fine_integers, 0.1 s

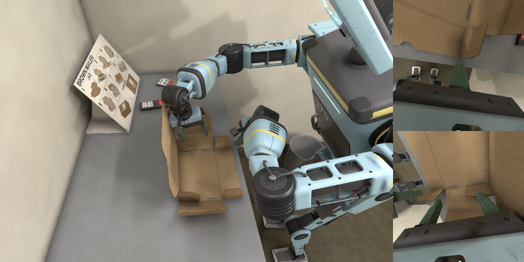R 547 -98 95, -29 -1 -96, 96 -1 -29, 81. L 370 -90 44, 26 -30 -92, 1 -95 31, 0. Base. Camera 591 559 801, -6 -69 -72, -100 8 0
54693,-9820,9500,-20712,-20608,3235,8082,36971,-8987,4396,28033,782,3722,0,0,0,0

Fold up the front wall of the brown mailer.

54615,-9908,8375,-20487,-20456,3542,8200,37370,-10394,3988,27802,831,3628,0,17,6,0
